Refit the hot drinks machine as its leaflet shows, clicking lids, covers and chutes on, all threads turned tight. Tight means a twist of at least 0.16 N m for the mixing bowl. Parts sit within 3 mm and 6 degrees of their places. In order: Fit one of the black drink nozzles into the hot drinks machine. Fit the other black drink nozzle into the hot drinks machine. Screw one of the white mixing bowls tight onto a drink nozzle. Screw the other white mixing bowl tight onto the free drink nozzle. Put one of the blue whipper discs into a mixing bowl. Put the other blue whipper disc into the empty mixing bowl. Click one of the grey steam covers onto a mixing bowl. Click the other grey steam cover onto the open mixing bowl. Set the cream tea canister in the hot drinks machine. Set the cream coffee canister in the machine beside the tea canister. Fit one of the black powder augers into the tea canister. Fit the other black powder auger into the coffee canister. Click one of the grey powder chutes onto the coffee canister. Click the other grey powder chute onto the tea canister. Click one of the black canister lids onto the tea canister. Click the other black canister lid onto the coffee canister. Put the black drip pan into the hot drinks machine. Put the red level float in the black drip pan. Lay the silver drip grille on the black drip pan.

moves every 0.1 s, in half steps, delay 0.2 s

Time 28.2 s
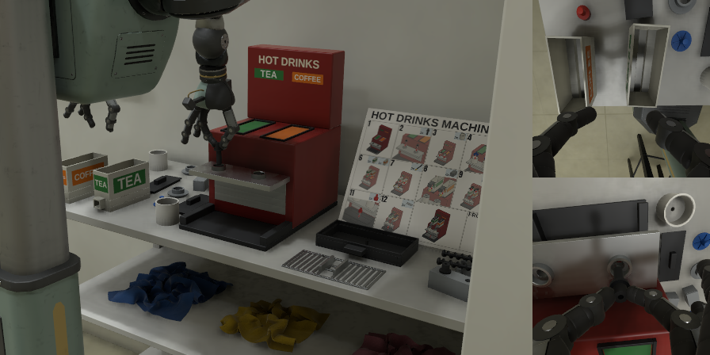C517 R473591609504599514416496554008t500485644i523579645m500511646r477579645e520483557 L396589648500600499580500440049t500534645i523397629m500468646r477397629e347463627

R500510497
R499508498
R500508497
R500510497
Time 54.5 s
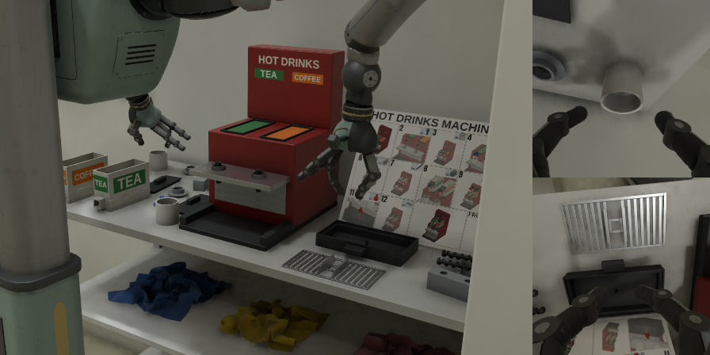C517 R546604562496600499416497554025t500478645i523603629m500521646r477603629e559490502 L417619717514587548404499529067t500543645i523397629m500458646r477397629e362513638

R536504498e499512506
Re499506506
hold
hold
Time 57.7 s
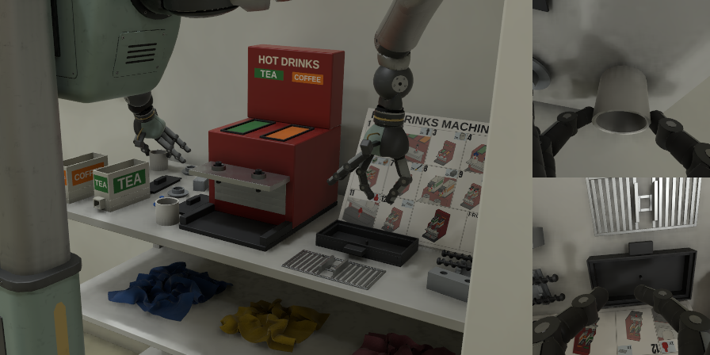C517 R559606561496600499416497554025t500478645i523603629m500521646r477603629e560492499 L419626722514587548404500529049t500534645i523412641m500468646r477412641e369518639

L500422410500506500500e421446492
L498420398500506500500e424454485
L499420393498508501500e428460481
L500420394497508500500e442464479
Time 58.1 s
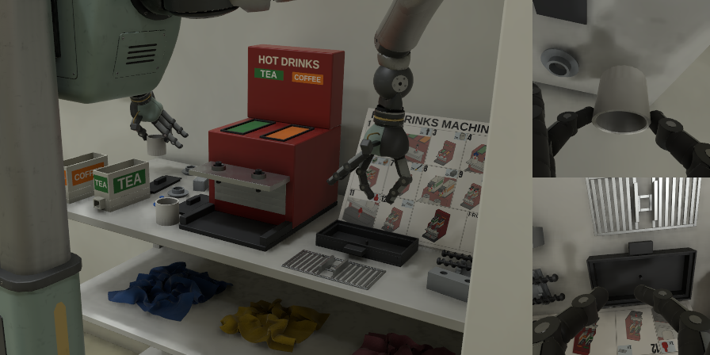C517 R559606561496600499416497554025t500478645i523603629m500521646r477603629e560492499 L420612711516586548405500532049t500534645i523416643m500468646r477416643e356508638

L503422395497506500500
L508424391500506500500
L516434388500508500500
L530448384498508501500
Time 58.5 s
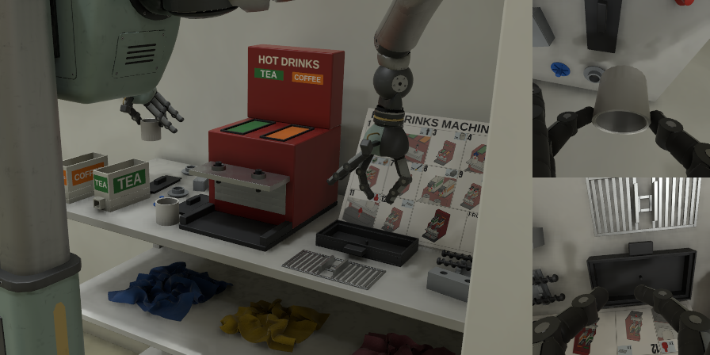C517 R559606561496600499416497554025t500478645i523603629m500521646r477603629e560492499 L420595688518587546407500537049t500534645i523416643m500468646r477416643e341500633

L546466385498506501500
L560482384498506501500e571488534
L568492388498506501500e597488539
L570496390500506500500e617488539
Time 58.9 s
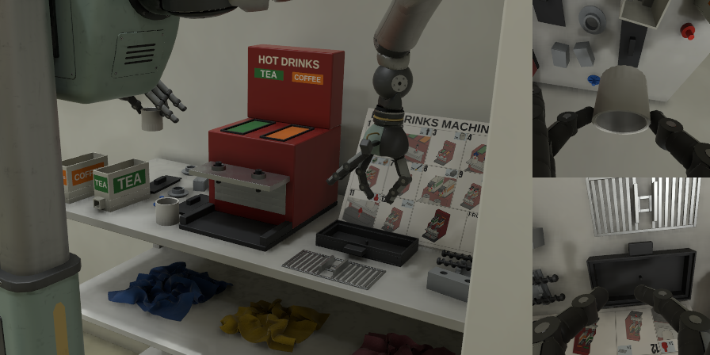C517 R559605561497600499416498554025t500478645i523603629m500521646r477603629e560492499 L426583664521586546409500542049t500534645i523416643m500468646r477416643e340497632

L571498389500508500500e644464532
L570498390500508500500e673434517
L566496395498506501500e678432496
L567498397498504501500e674456479
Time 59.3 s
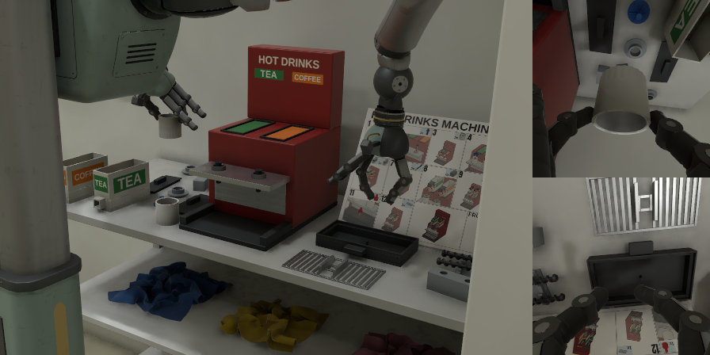C517 R559606561497600499416498554025t500478645i523603629m500521646r477603629e560492499 L442582640524586544412500547049t500534645i523416643m500468646r477416643e365492640

L575500401500506500500e671462458
L591498414499506498500e659448438
L587504432497506500500e621464438
L559516458e573504460
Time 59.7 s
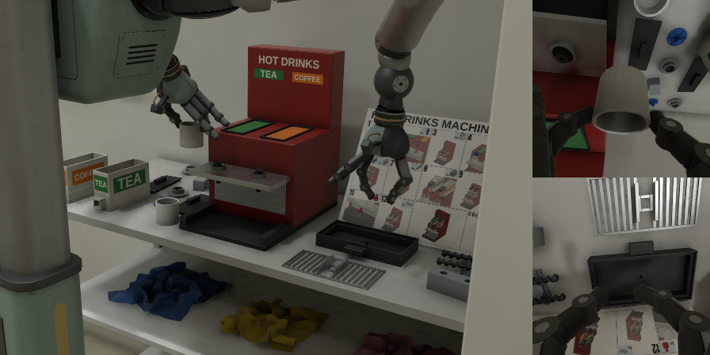C517 R559606561496600499416497554025t500478645i523603629m500521646r477603629e560492499 L458582618525586544414499551049t500534645i523416643m500468646r477416643e404480636

L528522481500502500500e535524486
L506512495e510518500
Le500506503
hold
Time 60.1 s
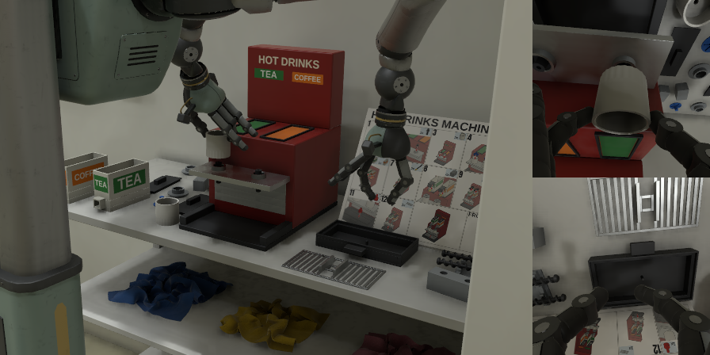C517 R559606561496600499416497554025t500478645i523603629m500521646r477603629e560492499 L472585608526587543415499553049t500534645i523416643m500468646r477416643e424478627

hold
hold
L499500498
L496500501
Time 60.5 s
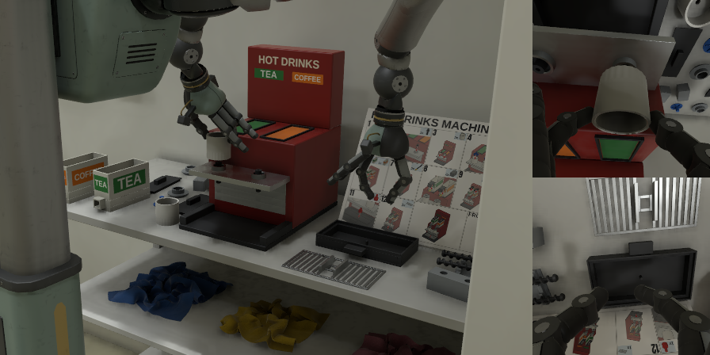C517 R559606561496600499416497554025t500478645i523603629m500521646r477603629e560492499 L472586608526587543415499553049t500534645i523416643m500468646r477416643e424478627

hold
hold
hold
hold
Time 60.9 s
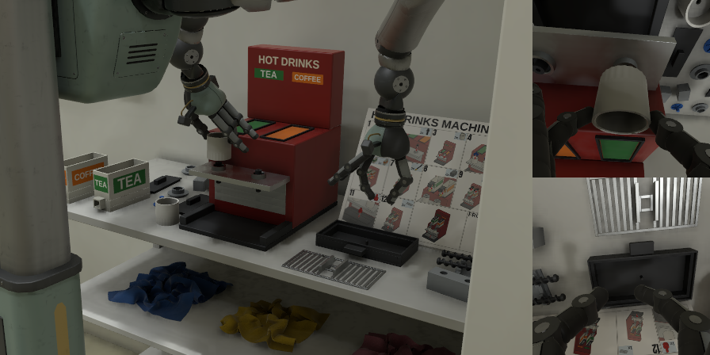C517 R559606561496600499416497554025t500478645i523603629m500521646r477603629e560492499 L472586608526587542415499553049t500534645i523416643m500468646r477416643e424478627

L496510501499500498500
L495520504
L495520504499500498500
L497516500
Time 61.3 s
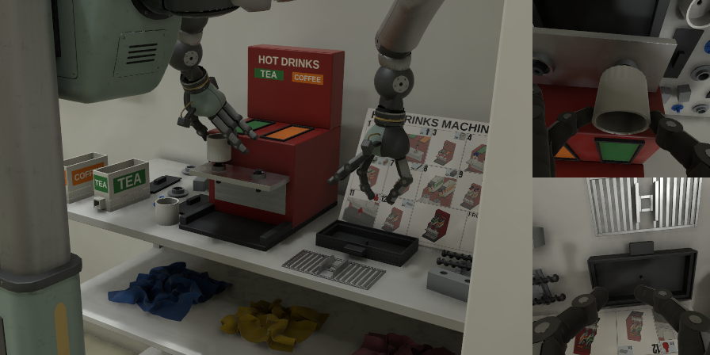C517 R559606561496600499416497554025t500478645i523603629m500521646r477603629e560492499 L472588609526587542415500553049t500534645i523416643m500468646r477416643e424479627

L496512498
L496508498500502500500
L497502500502510499500
L497500500502520499500
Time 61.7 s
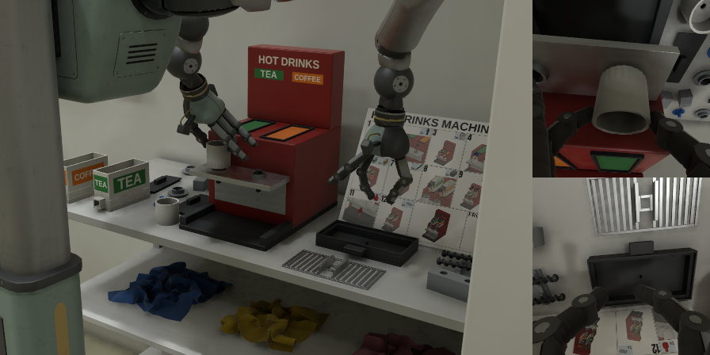C517 R559606561496600499416497554025t500478645i523603629m500521646r477603629e560492499 L472591609527587542416501554049t500534645i523416643m500468646r477416643e424483628

L496500501499530498500
L496500501499536498500e437496530
L496500501500538500500
L496500501500538500500
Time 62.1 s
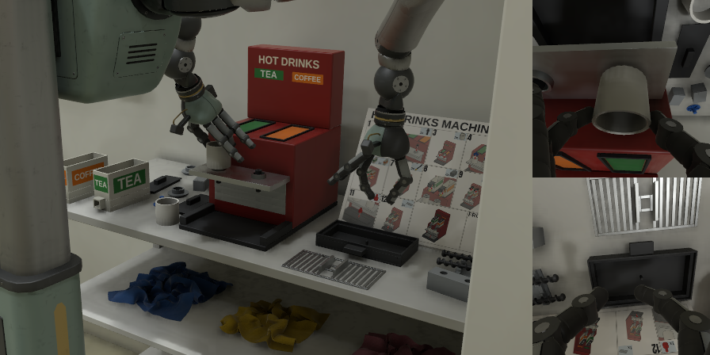C517 R559606561496600499416497554025t500478645i523603629m500521646r477603629e560492499 L472591609536586535428501570049t500534645i523416643m500468646r477416643e415482633

L497500502500538500500
L497500502500538500500e414532529
L498498501500538500500
L497500502500538500500
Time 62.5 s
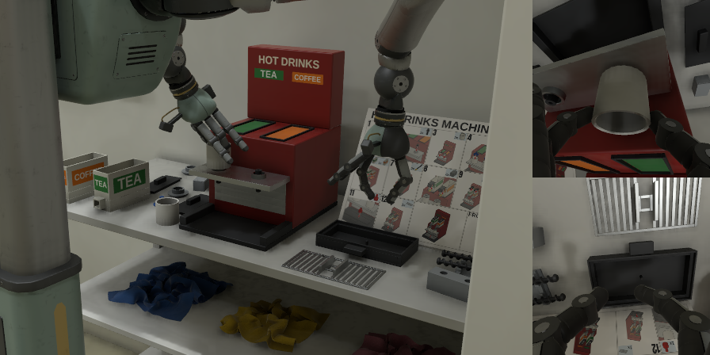C517 R559606561496600499416497554025t500478645i523603629m500521646r477603629e560492499 L472592609543587526448500585049t500534644i523416643m500468646r477416643e403483637

L498500501500538500500
L498498501500536500500e440518507
L498496501500532497500e445526507
L498492501500528497500
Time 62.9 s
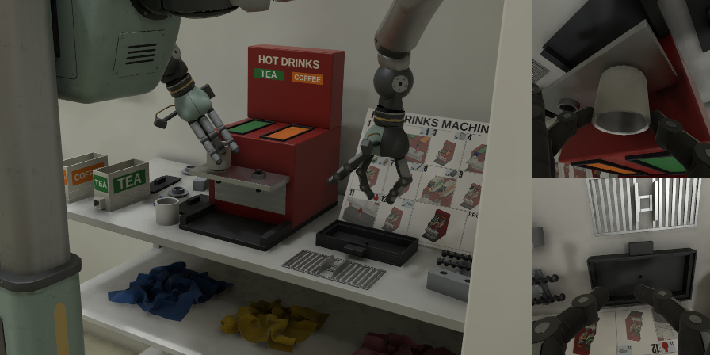C517 R559606561496600499416497554025t500478645i523603629m500521646r477603629e560493499 L472592609548587511476501597049t500534644i523416643m500468646r477416643e385489641

L500492500500516500500
hold
Lt500485497m500525493
L499494498502500499500
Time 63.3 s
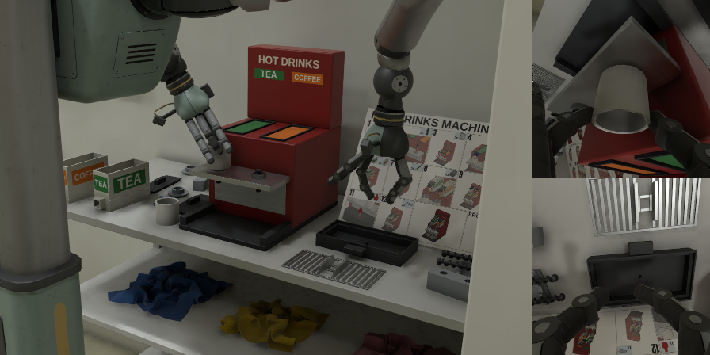C517 R559606561496600499416497554025t500478645i523603629m500521646r477603629e560492499 L472591609550587504489501599049t500534645i523416643m500467647r477416643e380490641

hold
Lt500488498i500496498m500519495r500496498
L499496498t500496500i500499499m500507499r500499499
L498500497t500501500i500501500m500499500r500501500
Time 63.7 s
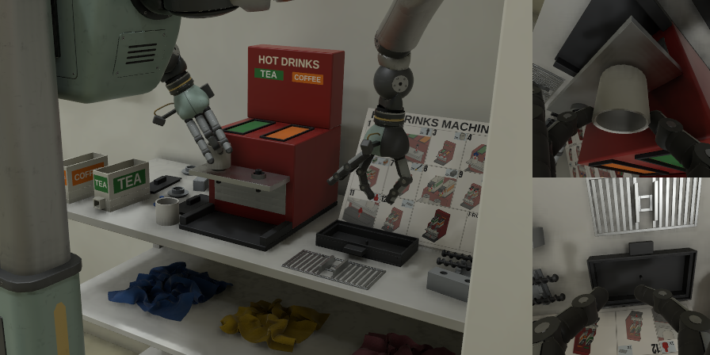C517 R559606561496600499416497554025t500478645i523603629m500521646r477603629e560492499 L472591609550587505489501599049t500534645i523415643m500467647r477416643e380490641

Li500501501r500501501
Lm500499500
L497500500t500500499m500499500
Lt500502500i500498499m500497500r500498499
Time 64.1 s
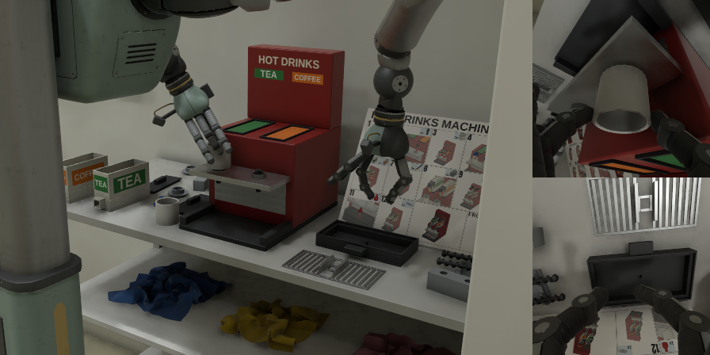C517 R559606561496600499416497554025t500478645i523603629m500521646r477603629e560492499 L472591609550586505489501599053t500537645i523415643m500466647r477415643e380490641

Lt500505500i500492495m500494500r500492495
Lt500505500i500491494m500495500r500491494
Lt500503500i500488491m500497500r500488491
hold
Li500495496r500495496
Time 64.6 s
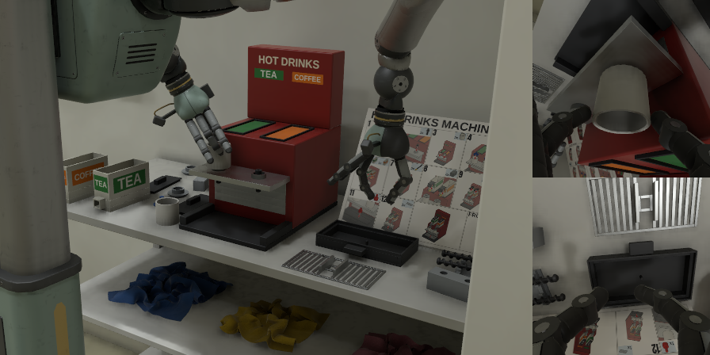C517 R559606561496600499416497554025t500478645i523603629m500521646r477603629e560492499 L472592609550586505489501599062t500540645i523409638m500461647r477409638e380490641

Li500496497r500496497
L499496498i500496497r500496497
L499478498
L498462494500498500500i500496496r500496496
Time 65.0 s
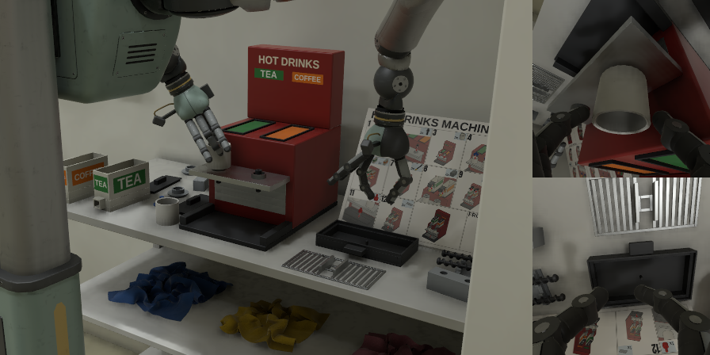C517 R559606561496600499416497554025t500478645i523603629m500521646r477603629e560492499 L471592609550587505489501599062t500541645i523404635m500461647r477404635e380491641

L489468476500484500500
L478484454498470501500i500496496r500496496
L480498447498466501500i500496496r500496496
L488506454501468502500i500496496r500496496
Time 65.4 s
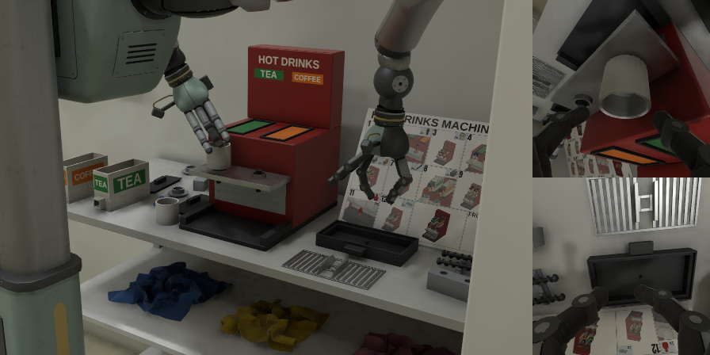C517 R559606561496600499416497554025t500478645i523603629m500521646r477603629e560492499 L471586607550587507484501599062t500541645i523401633m500461647r477401633e380487641

L496510478500480500500
L500510503500492500500
L504508525
L511506534i500496496r500496496
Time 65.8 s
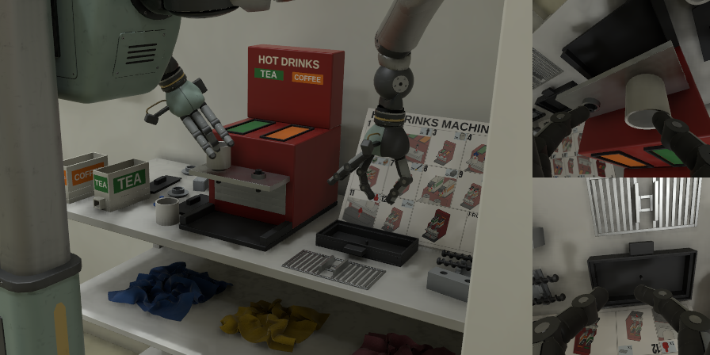C517 R559606561496600499416497554025t500478645i523603629m500521646r477603629e560492499 L468587599547587517464501593062t500541645i523402633m500461647r477402633e395487640

L523506533
L534502525e504500499
L540502510t500501501i500494494e526498495
L542502496r500496496e537500492
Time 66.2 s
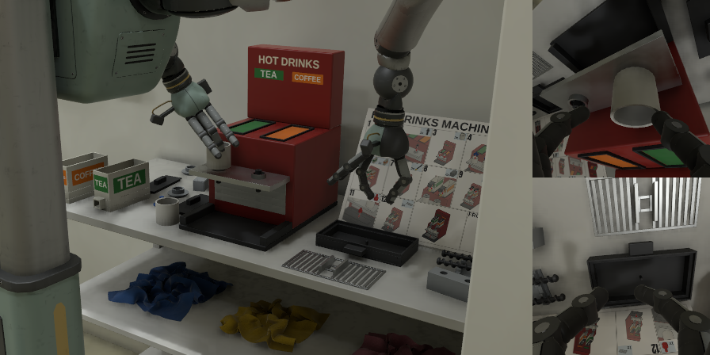C517 R559606561497600499416497554025t500478645i523603629m500521646r477603629e560492499 L472588606546587518462500593061t500540644i523402633m500461647r477402633e394487640

L538502481t500501501
L531502472i500496496
L519502463
L509502458r500496496
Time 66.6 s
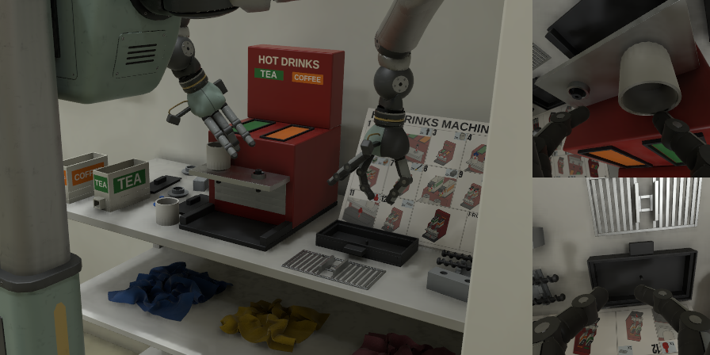C517 R559606561496600499416497554025t500478645i523603629m500521646r477603629e560492499 L480588604546587519462500593063t500542645i523401632m500461647r477403634e403487638

L492504453
L475504454t500497500
L459504463t500498500i500496496
L453504478e494500502
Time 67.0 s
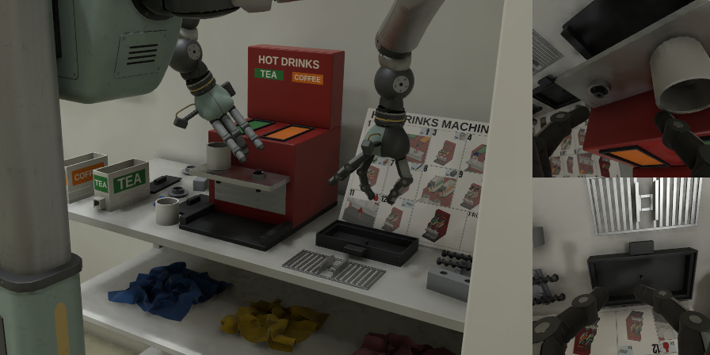C517 R559606561496600499416497554025t500478645i523603629m500521646r477603629e560492499 L483588597547586519463500593064t500542645i523402633m500461647r477403634e410488636

L451502495r500496497
L453502508t500502500
L460502520t500503500i500496496
L467502530t500506500r500496496
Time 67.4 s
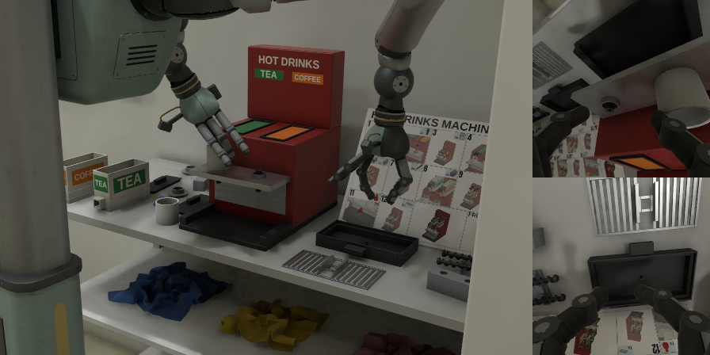C517 R559606561496600499416497554025t500478645i523603629m500521646r477603629e560492499 L475589592546587518463500593059t500538645i523402633m500461647r477403634e409487636

L479502541t500509501
L493502548t500511501r500496497
L512502549t500511501i500494494
L523504540t500508500e475498504
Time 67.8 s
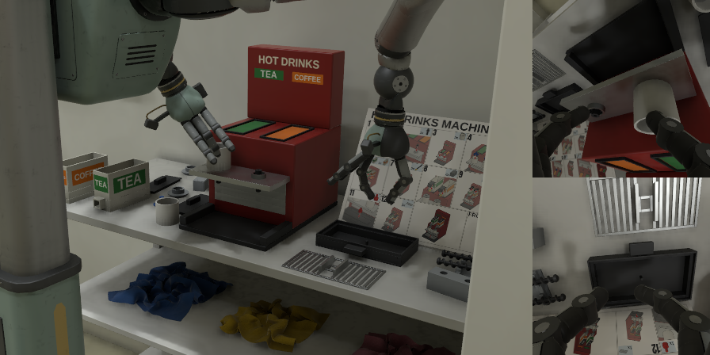C517 R559606561496600499416497554025t500478645i523603629m500521646r477603629e560492499 L468589597546587518463501593056t500534644i523402633m500461647r477401632e398488639

L530502527
L536500515i500496496
L541498501t500501500
L540500490t500499501
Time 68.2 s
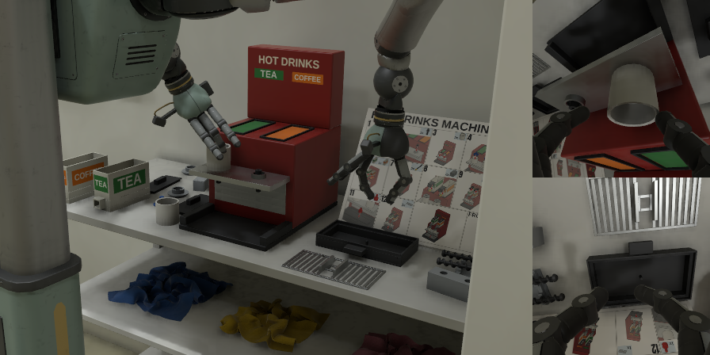C517 R559606561496600499416497554025t500478645i523603629m500521646r477603629e560493499 L472589606546587518462500593066t500545645i523401632m500461647r477397629e393488640

L532500476t500497501
L526500465t500496501
L513500458t500493500i500496496
L499502453t500492500
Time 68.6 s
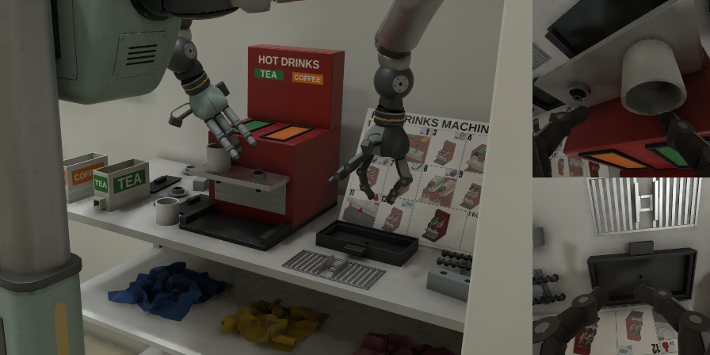C517 R559606561496600499416497554025t500478645i523603629m500521646r477603629e560492499 L481589604546587518463500593069t500548645i523402633m500461647r477397629e404489638

L483502455t500492500e527498490
L467504460t500493499
L457504473i500496496
L452502486
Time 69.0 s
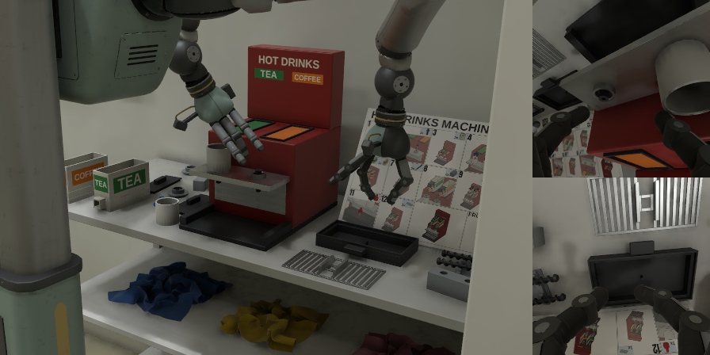C517 R559606561496600499416497554025t500478645i523603629m500521646r477603629e560492499 L482589595546587518463500593061t500540645i523402633m500461647r477397629e411488635

L453500501t500501500
L458500511t500503500
L466500525500492500500t500505501i500496496
L478500537500484500500t500507501
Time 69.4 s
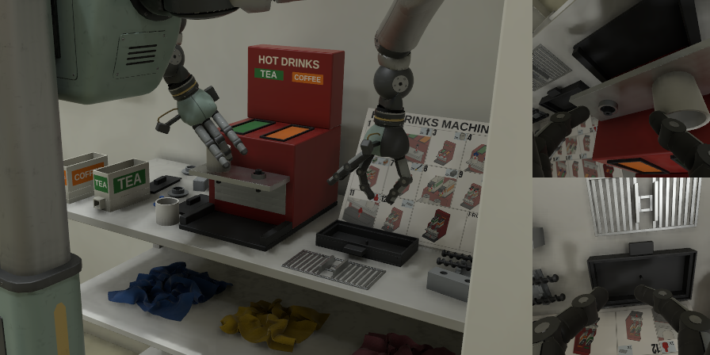C517 R559606561496600499416497554025t500478645i523603629m500521646r477603629e560492499 L473590592546587518463501593057t500535644i523402633m500461647r477397629e406489637

L496502548500474500500t500510502
L513504553500466500500t500512502e522492493
L533504550500464500500t500511501i500496496e542492486
L539500541500464500500t500508500e547492482
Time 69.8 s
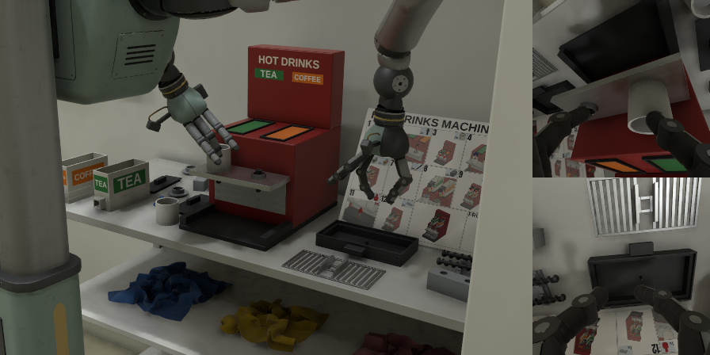C517 R558605561497600499416497554025t500478645i523603629m500521646r477603629e560492499 L469589600543587525449501586060t500538645i523402633m500461647r477397629e405488637

L525492524500462500500t500508500m500497500
L510482510499462498500
L490486503502464499500t500499500i500496496e546482475
L474502502502466499500t500496500m500499500e547476472
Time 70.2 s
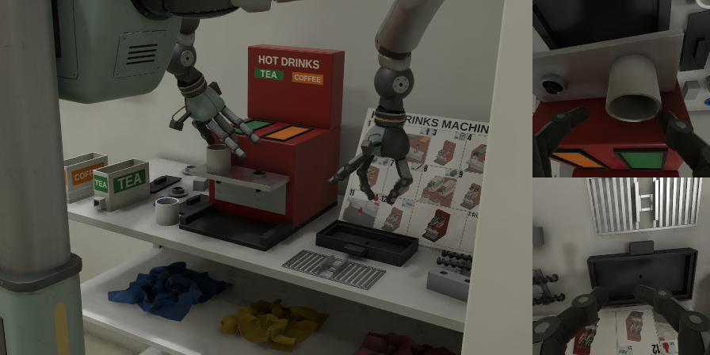C517 R559606561496600499416497554025t500478645i523603629m500521646r477603629e560492499 L475589608534587535427501569070t500547645i523403634m500460647r477397629e416485633

L478520501500480500500e533494480
L494530502500494500500t500499500i500495495m500502500e517516492
L498526501t500497500m500505500
L497510500500500500500t500494500m500509500
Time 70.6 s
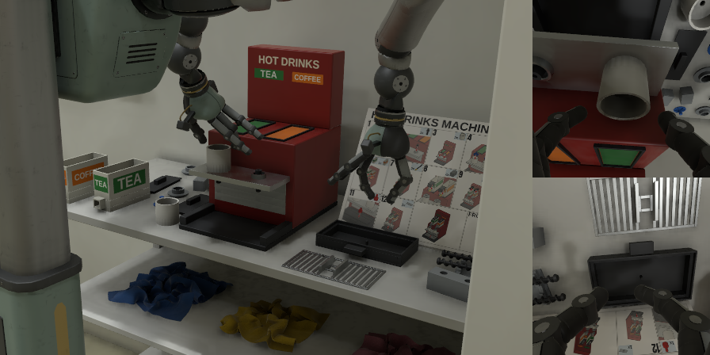C517 R559606561496600499416497554025t500478645i523603629m500521646r477603629e560492499 L472590609527587542416501554070t500546645i523403634m500458647r477397629e423483629

L496502498t500490500m500511500
Lt500488500m500505500
Lt500494500m500505500
Lt500499500i500496496m500505499r500502501
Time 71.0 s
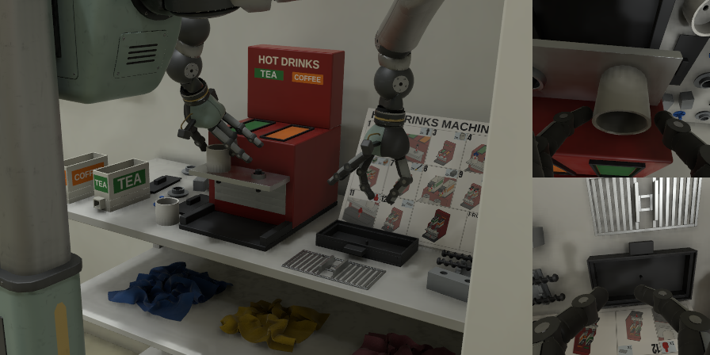C517 R559606561496600499416497554025t500478645i523603629m500521646r477603629e560492499 L472593609527587542415501553058t500541645i523402634m500465647r477397629e424485628

Lt500496499i500498498m500513497r500506505
Lt500490498i500501501m500520495r500506505
Li500504503m500520495r500506505
Lt500487497i500505504m500522494r500506505
L496498501500506500500i500505504r500506505
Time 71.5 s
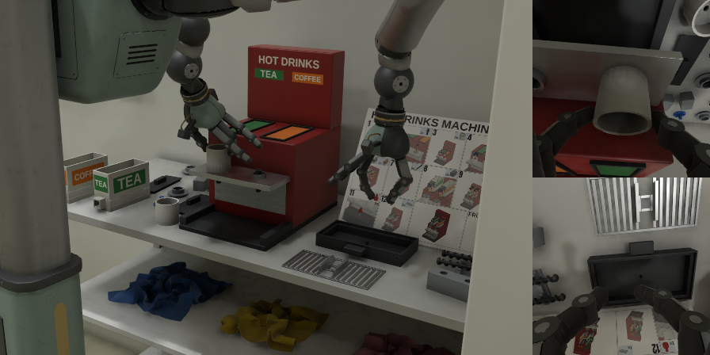C517 R559606561496600499416497554025t500478645i523603629m500521646r477603629e560492499 L472593609527587542415501553051t500536645i523404635m500468647r477401632e424485628

L496498501500518500500t500487497i500505503r500507505
L496498498500528500500i500503502r500507504
L494498499500530500500i500503502r500507504
L497498500500526497500i500504502r500507504
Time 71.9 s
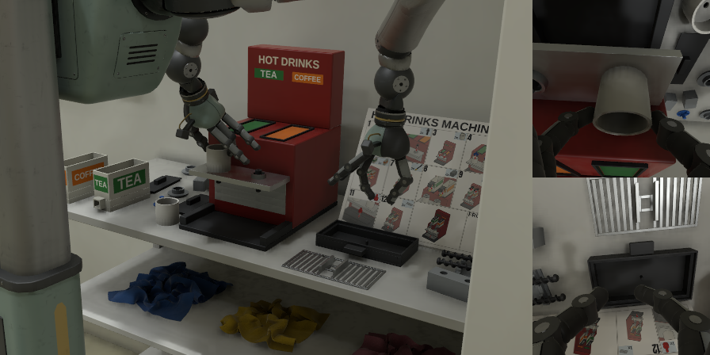C517 R559606561496600499416497554025t500478645i523603629m500521646r477603629e560492499 L472594609530587539420500561049t500536645i523410639m500469646r477409638e419485631

L497498500502518499500i500503502m500522494r500507504
L497498500500512500500r500507504
L499498498500496500500i500503502
Li500502501r500504502
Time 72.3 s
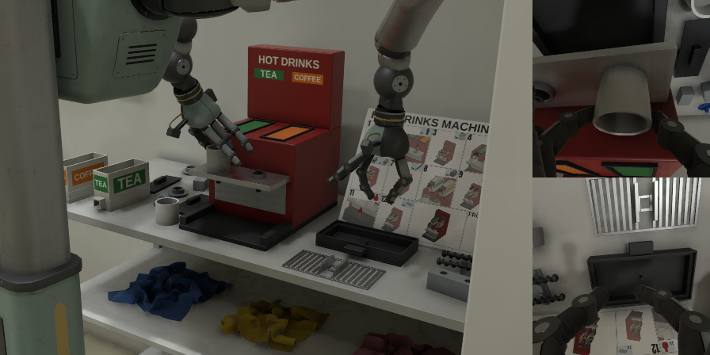C517 R559606561496600499416497554025t500478645i523603629m500521646r477603629e560492499 L472594609536587535430500572049t500536645i523414641m500469647r477416642e413486634

hold
hold
hold
Lt500492499i500501500m500513497
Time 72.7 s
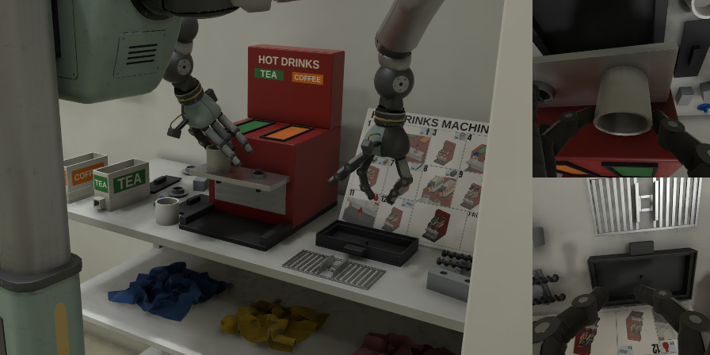C517 R559606561496600499416497554025t500478645i523603629m500521646r477603629e560492499 L472594609536587535429500571049t500536644i523416643m500469646r477421645e414486634

L497498500500502500500t500499500i500501500m500502500
Lt500501500i500500501m500499500
Li500499500
Lt500501500
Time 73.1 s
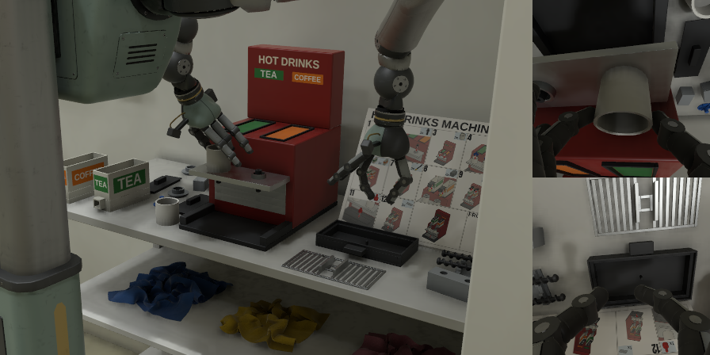C517 R559606561496600499416497554025t500478645i523603629m500521646r477603629e560492499 L472594609536587535430501571051t500537645i523417643m500468647r477422645e413486634

Lt500501500m500499500
Lt500504500m500496500
Lt500506500i500492495m500493500r500489494
Lt500504500i500491494m500494500r500486492
Lt500501500i500491494m500497500r500485491
